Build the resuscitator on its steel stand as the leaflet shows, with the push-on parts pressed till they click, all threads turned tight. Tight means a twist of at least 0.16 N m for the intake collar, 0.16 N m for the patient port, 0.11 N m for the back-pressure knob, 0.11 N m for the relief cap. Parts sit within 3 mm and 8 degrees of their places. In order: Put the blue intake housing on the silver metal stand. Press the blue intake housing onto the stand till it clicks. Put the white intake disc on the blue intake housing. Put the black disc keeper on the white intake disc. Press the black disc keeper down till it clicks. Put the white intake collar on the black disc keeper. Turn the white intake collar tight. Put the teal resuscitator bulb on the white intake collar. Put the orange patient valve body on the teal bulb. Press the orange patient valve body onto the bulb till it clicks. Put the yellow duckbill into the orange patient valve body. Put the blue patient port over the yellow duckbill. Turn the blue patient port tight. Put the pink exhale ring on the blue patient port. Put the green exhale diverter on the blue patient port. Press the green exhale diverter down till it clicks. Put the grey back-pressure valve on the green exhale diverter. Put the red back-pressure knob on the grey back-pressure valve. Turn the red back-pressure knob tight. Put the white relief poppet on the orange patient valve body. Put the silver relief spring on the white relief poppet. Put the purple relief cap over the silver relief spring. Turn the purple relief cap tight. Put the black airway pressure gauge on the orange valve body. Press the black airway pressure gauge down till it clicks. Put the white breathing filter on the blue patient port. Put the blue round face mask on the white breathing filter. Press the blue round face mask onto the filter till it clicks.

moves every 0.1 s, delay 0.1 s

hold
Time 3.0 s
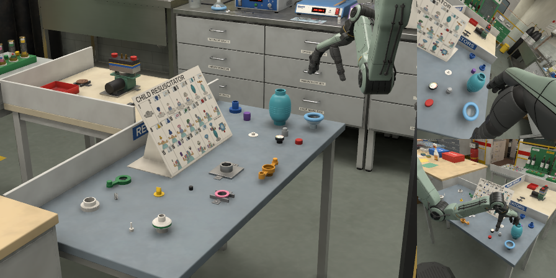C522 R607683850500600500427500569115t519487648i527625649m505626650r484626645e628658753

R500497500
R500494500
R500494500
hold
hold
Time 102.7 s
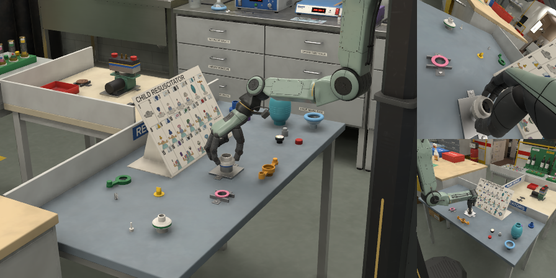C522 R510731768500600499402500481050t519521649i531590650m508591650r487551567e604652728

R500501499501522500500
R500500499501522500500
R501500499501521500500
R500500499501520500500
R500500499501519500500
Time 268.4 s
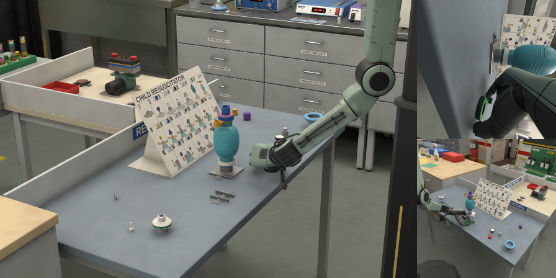C522 R548740771536556575410499544042t519514649i519597650m508552588r487548579e618645718

R500492500t500501500
R500483500
R500480500
R500482500
R500489500
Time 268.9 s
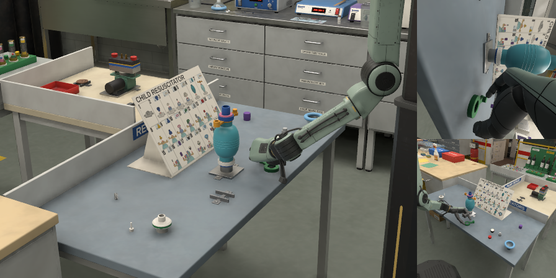C522 R548734771536556575410499544041t519515649i519597650m508553589r487548579e623645718

hold
R500500500
hold
hold
Rt500497500i501504500m500500505
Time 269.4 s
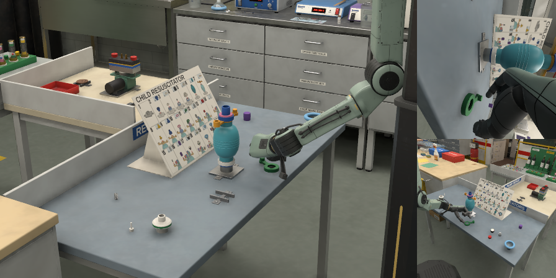C522 R548731771536556575410499544041t519515649i519597650m508553589r487548579e625645718

Rt500489501i504514501m499504525
Rt500479500i507519501m498529550
Rt500476499i507522499m499556552
Rt500483498i508514498m499567535
Ri505508498m502542511
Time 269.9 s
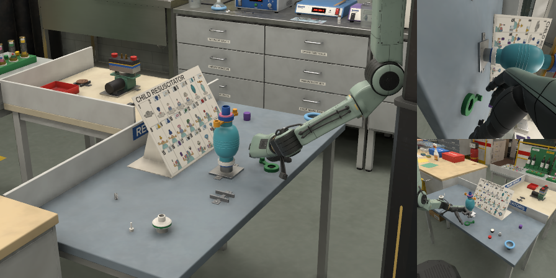C522 R548731771536556575410499544094t519492649i527620651m506590645r487548579e625645718

Rm502524501
hold
R500498500t500501500i500499500m501497500
R499490501t500505501i500496500m500490500
R499480502t500508501i500493500m500488500
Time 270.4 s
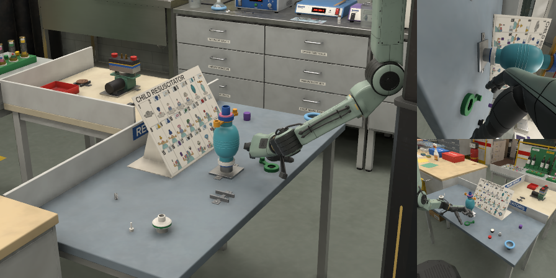C522 R548731771536556575410499544114t519488648i530621650m508621650r487548579e625645718

R497468503t500510501i500493499m500490500
R498461505500501499500t500511500i501495498m500490500
R502465508497504497500t500511500i501494499m500489500
R509475511494509494500t500511500i500493500m500489500
R515488512490513491500t500511500i500490500m500495500
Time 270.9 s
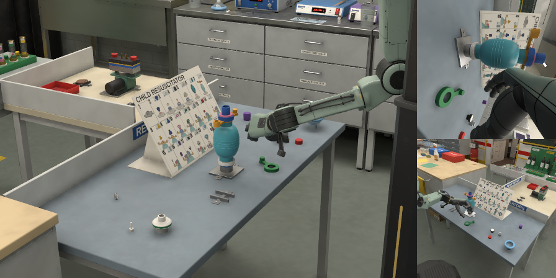C522 R548714773541558571412504548084t519504649i531610650m508604650r487548579e632644718

R518500510485515489500t500510500i500489500m500495500
R518506505480514489500t501500500i500501500m500499500
R515506500478511491500t500505500i500499500m500494500r500500499
R510504497477508494500t500501500i500498500m500498500r500500501
R505502495478505496500t500504500i500496500
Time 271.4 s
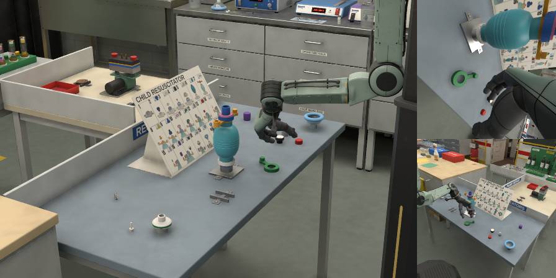C522 R558714775565566537428538559067t520513649i531603650m508597650r487548579e626645716

R501500495479502499500i500495500r500500501
R497498495480499501500t500504500i500499500m500498500r500500499
R495496496482497503500t500509499i500496500m500495499r500500497
R494494497483496505500t500500499i500499500m501500500r500501500
R492491498484495507500t500497500m500502500r500500501
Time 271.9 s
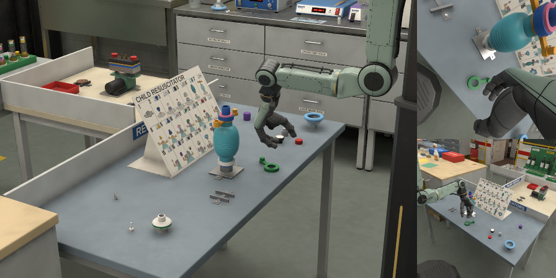C522 R558714771565576510428557540056t520520648i531597650m508593649r487548578e620645717

R491488499485494509500
R490486500486492510500
R490485501488491511500m500501500
R490483503489490512500
R490480505491489513500
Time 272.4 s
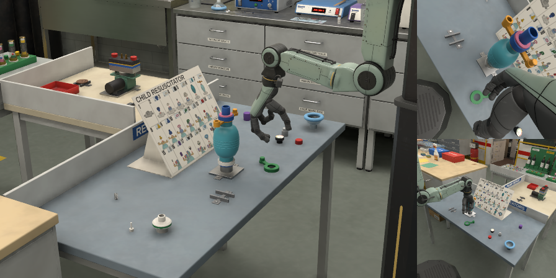C522 R552707770549587497414549513062t519515649i531597650m508596650r487548580e617645719

R491478506493489514500
R491476507494489515500
R492474508496488516500
R494473508498487516500
R496473508500488515500
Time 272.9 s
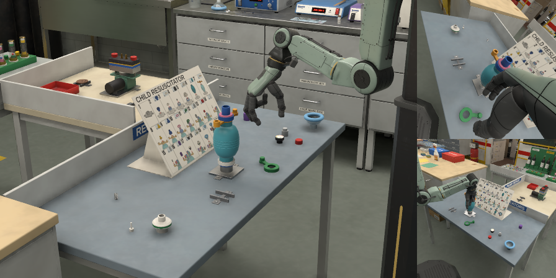C522 R545694774522597495403522487062t519515649i531597650m508597650r487548580e616645720

R497473508501489514500
R497476506502490512500
R498480505502493509500
R499488503
R500497501500499501500
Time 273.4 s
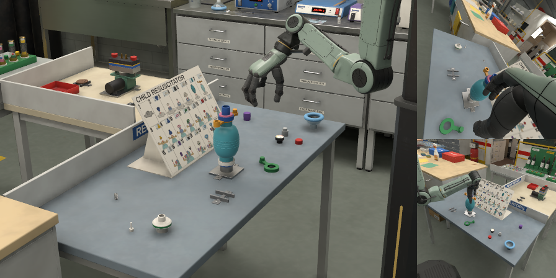C522 R543681778500600501405500470062t519515649i531597650m508597650r487548580e616645721

hold
R500500500
B499500500
B491500500
R500500500 B479500500
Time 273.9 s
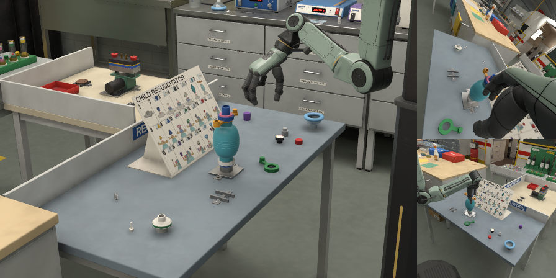C522 R543681777500600500405500470062t519515649i531597650m508597650r487548580e616645722

B471500501
B472500501
B482500500
hold
hold
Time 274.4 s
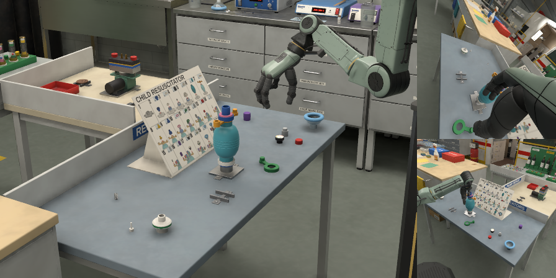C522 R552680767499600501405500470062t519515649i531597650m508597650r487548580e624645713

hold
hold
hold
hold
hold
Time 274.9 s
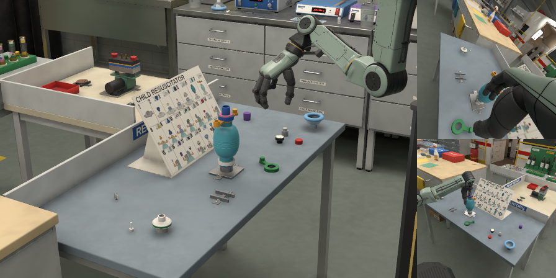C522 R551681768500600500405500470062t519515649i531597650m508597650r487548580e624645713

hold
hold
hold
R501511500500498500500
R499525501500496500500
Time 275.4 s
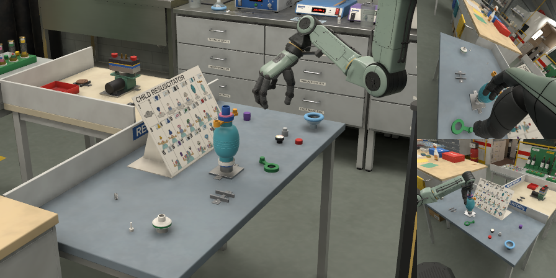C522 R551681769500600500405500469062t519515649i531597650m508597650r487548580e624645713

R497535503500494500500
R497541504500491500500
R498544504500488500500
R498545503501487500500
R498545503501487500500
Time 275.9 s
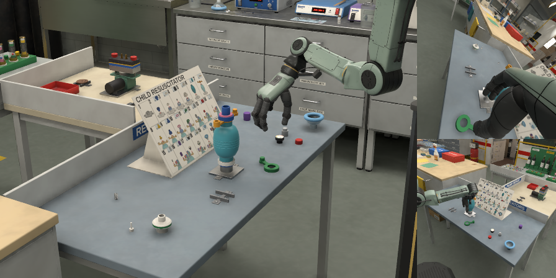C522 R550703770500600500411500453062t519515649i531597650m508597650r487548580e621644716

R499544503500488500500
R498540503500490501500
R498535503501493501500
R499528502501496500500
R500520500500498500500
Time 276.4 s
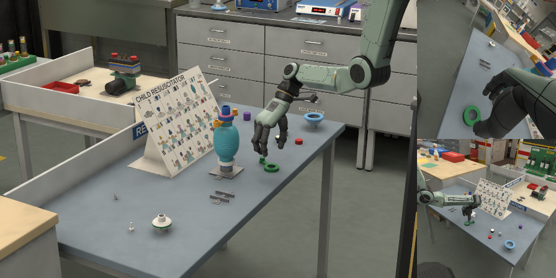C522 R549725772500600500422500438062t519515649i531597650m508597650r487548580e615643726

R500510500
hold
R500500500
hold
R500501500
R500506500
